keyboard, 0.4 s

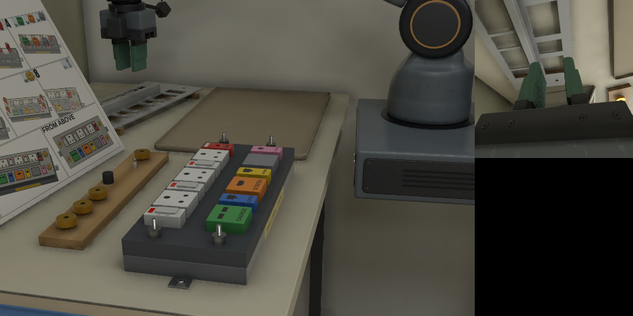R -212 266 1251, 0 100 -1, 90 -1 -43, 26. Base. Camera 381, 0 35 94, 100 1 0

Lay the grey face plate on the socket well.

> a19 f36 w55 e1
